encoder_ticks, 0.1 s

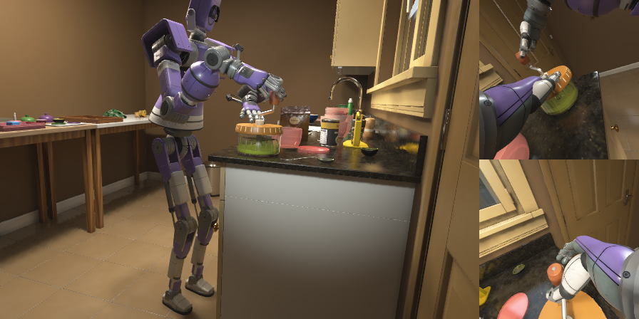R joints 39 21 13 105 40 -79 44, 564 -263 1112, 37 67 -64, 88 -48 0, 65, tips 15 6 124, 24 87 125, 7 86 125, -10 40 66. L joints 81 17 -96 105 22 -47 65, 414 -157 970, 13 -25 -96, -67 70 -27, 30, tips 56 -104 74, 27 -143 97, 4 -154 102, -18 -145 97. Torso joints 517. Base. Camera 1007 -1224 1099, -50 85 -19, 86 51 4
2489,2282,2199,3244,2501,1148,2553,65,15,6,124,24,87,125,7,86,125,-10,40,66,2965,2246,950,3245,2303,1509,2786,30,56,-104,74,27,-143,97,4,-154,102,-18,-145,97,517,0,0,2048

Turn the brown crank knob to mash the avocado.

2491,2291,2212,3248,2513,1136,2549,79,15,-1,124,24,94,125,7,94,125,-10,40,66,2975,2239,941,3235,2342,1501,2776,14,56,-104,74,27,-143,97,4,-132,120,-18,-139,104,517,0,0,2048
